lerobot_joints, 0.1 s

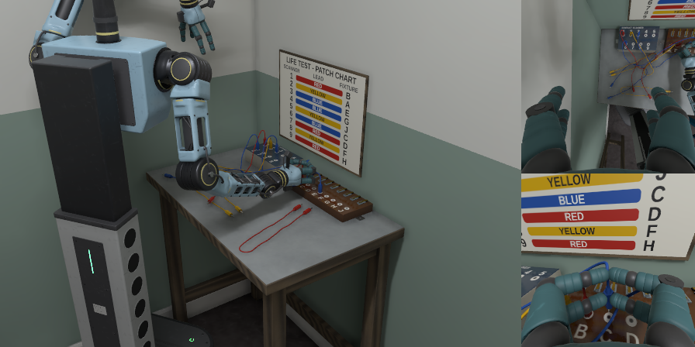R joints -23 8 17 88 36 21 71, 445 -471 95, 90 -44 -4, -44 -90 -1, 0, tips 19 -6 109, 19 7 109, -19 9 109, -19 -9 109. L joints 155 -7 -126 80 -32 71 -64, 446 -61 500, 29 2 -96, -51 -84 -17, 112, tips 19 66 131, 19 -66 131, -19 -66 131, -19 66 131. Torso joints 794. Base. Camera -1132 -926 853, 84 34 -43, 37 -93 -2
{"right_j1.pos": -22.9, "right_j2.pos": 7.7, "right_j3.pos": 16.9, "right_j4.pos": 87.7, "right_j5.pos": 35.8, "right_j6.pos": 21.1, "right_j7.pos": 70.8, "right_grip.pos": 0, "right_thumb_x.pos": 18.6, "right_thumb_y.pos": -5.6, "right_thumb_z.pos": 108.6, "right_index_x.pos": 18.6, "right_index_y.pos": 7.0, "right_index_z.pos": 108.7, "right_middle_x.pos": -18.6, "right_middle_y.pos": 9.4, "right_middle_z.pos": 108.7, "right_ring_x.pos": -18.6, "right_ring_y.pos": -9.0, "right_ring_z.pos": 109.5, "left_j1.pos": 154.7, "left_j2.pos": -6.6, "left_j3.pos": -126.3, "left_j4.pos": 80.2, "left_j5.pos": -31.7, "left_j6.pos": 71.3, "left_j7.pos": -63.6, "left_grip.pos": 100, "left_thumb_x.pos": 18.6, "left_thumb_y.pos": 66.1, "left_thumb_z.pos": 131.1, "left_index_x.pos": 18.6, "left_index_y.pos": -66.1, "left_index_z.pos": 131.0, "left_middle_x.pos": -18.6, "left_middle_y.pos": -66.1, "left_middle_z.pos": 131.0, "left_ring_x.pos": -18.6, "left_ring_y.pos": 66.1, "left_ring_z.pos": 131.0, "t1.pos": 794.4, "forward.pos": 0.0, "left.pos": 0.0, "turn_left.pos": 0.0}

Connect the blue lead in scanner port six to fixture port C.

{"right_j1.pos": -22.4, "right_j2.pos": 7.2, "right_j3.pos": 16.9, "right_j4.pos": 86.9, "right_j5.pos": 35.6, "right_j6.pos": 21.6, "right_j7.pos": 70.3, "right_grip.pos": 0, "right_thumb_x.pos": 18.6, "right_thumb_y.pos": 1.4, "right_thumb_z.pos": 102.6, "right_index_x.pos": 18.6, "right_index_y.pos": -4.1, "right_index_z.pos": 99.7, "right_middle_x.pos": -18.6, "right_middle_y.pos": -1.5, "right_middle_z.pos": 100.7, "right_ring_x.pos": -18.6, "right_ring_y.pos": 3.0, "right_ring_z.pos": 99.5, "left_j1.pos": 154.7, "left_j2.pos": -6.6, "left_j3.pos": -126.3, "left_j4.pos": 80.1, "left_j5.pos": -31.7, "left_j6.pos": 71.4, "left_j7.pos": -63.6, "left_grip.pos": 100, "left_thumb_x.pos": 18.5, "left_thumb_y.pos": 66.1, "left_thumb_z.pos": 131.0, "left_index_x.pos": 18.6, "left_index_y.pos": -66.1, "left_index_z.pos": 131.0, "left_middle_x.pos": -18.6, "left_middle_y.pos": -66.1, "left_middle_z.pos": 131.0, "left_ring_x.pos": -18.6, "left_ring_y.pos": 66.1, "left_ring_z.pos": 131.0, "t1.pos": 794.4, "forward.pos": 0.0, "left.pos": 0.1, "turn_left.pos": 0.0}
